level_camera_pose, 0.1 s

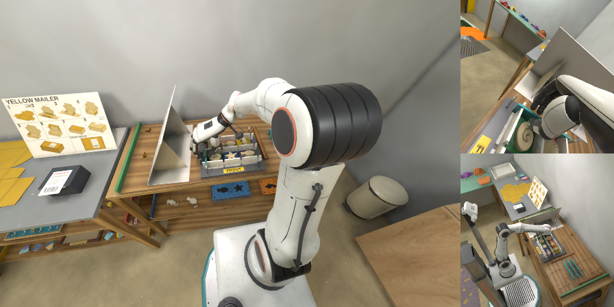R -118 567 471, -10 99 -1, -98 -10 -15, 19, tips 22 46 176, 34 87 178, 8 86 178, -14 58 93, -30 56 83. Base. Camera 652, 0 76 64, 100 0 0
R471642368490599499402490485019t500500500i500500500m500500500r500500500l500500500 B500500500

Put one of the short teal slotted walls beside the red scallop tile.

R471641368490599499402490485017t499501500i500498500m500498500r500500501l500500501
